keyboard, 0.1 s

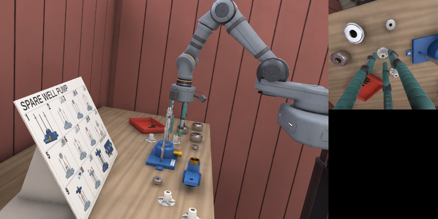R 103 356 1155, 0 100 -1, 37 -1 -93, 40. Base. Camera 410, 3 23 97, 99 -13 0

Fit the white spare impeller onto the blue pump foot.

> f7
